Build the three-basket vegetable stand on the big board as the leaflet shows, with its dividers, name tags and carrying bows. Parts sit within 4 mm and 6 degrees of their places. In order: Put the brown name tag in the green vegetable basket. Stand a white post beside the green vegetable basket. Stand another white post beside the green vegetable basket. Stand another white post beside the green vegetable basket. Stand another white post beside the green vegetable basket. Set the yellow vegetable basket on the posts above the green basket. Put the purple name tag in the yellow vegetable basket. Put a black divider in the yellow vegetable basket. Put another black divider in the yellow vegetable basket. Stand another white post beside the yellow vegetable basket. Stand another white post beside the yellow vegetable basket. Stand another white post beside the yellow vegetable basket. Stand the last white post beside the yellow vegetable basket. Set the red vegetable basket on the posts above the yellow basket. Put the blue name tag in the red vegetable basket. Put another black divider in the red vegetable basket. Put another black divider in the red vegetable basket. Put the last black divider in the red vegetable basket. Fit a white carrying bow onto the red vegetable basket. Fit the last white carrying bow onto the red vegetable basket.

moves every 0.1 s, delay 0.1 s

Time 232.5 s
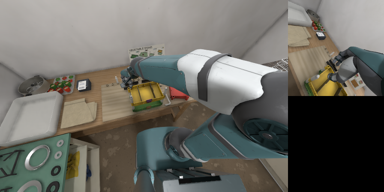C558 R476617346500600500441500580037t515521624i524573626m506573625e544527261 E496558

B526500500
B539500500
R500501505 B544500500
B539500500
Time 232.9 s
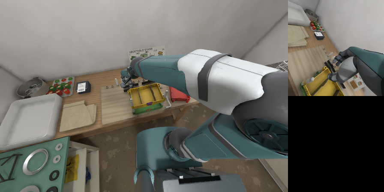C558 R476617346500600500441500580037t515521624i524573626m506573625e544527263 E496558

B526500500
hold
hold
hold
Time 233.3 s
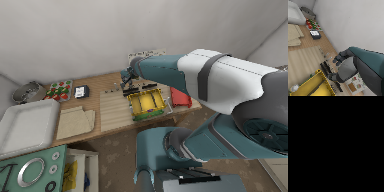C558 R476617346500600500441500580037t515521624i524573626m506573625e544527260 E496558

hold
hold
hold
hold
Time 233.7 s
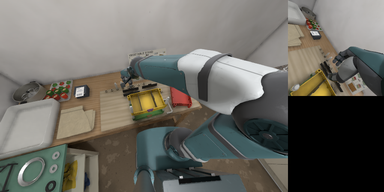C558 R476617346500600500441500580037t515521624i524573626m506573625e544527260 E496558

R496495505
R491493513
R484502522
R478515528
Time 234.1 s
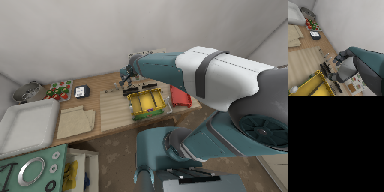C558 R473615350500600500441500580037t515521624i524573626m506573625e540527266 E496558

R475525532
R475530534
R475532534
R476533533
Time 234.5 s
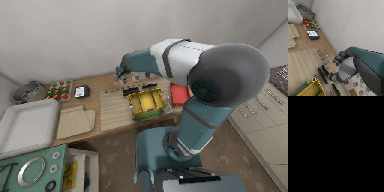C558 R463626363501600499441501580037t515521624i524573626m506573625e527530284 E496558

R476534532
R476535532
R476535532
R476535532
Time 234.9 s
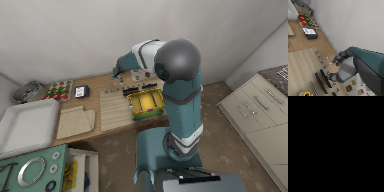C558 R454639376501600499441501580037t515521624i524573626m506573625e517537296 E496558

R476534532
R476535532
R476536531
R477536531
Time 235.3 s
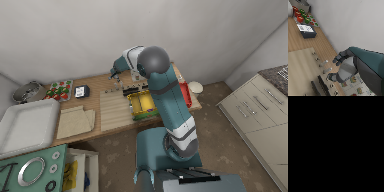C558 R443654389501600499440501580037t515521624i524573626m506573625e506551311 E496558

R478537530
R478538529
R480540527
R483540523
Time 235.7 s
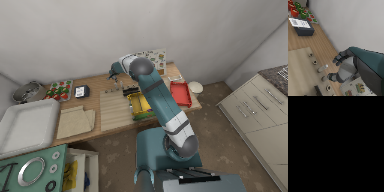C558 R433670402501600499440501580037t515521624i524573626m506573625e498569323 E496558

R488534516
R493526509
R498514504
R500505501
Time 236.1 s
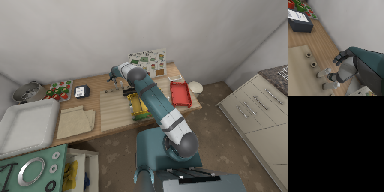C558 R428686410500600499440501580037t515521624i524573626m506573625e493587329 E496558

R500500500501499500500
hold
hold
hold
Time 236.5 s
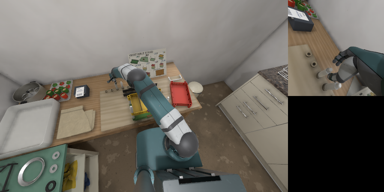C558 R428686410500600500440500580037t515521624i524573626m506573625e493587329 E496558

R500507501t500502500i500499500m500499500
R500515501t500507499i500496499m500497499
R500521500t500502500i500499500m500499500
R500522500t500506499i500497499m500497499
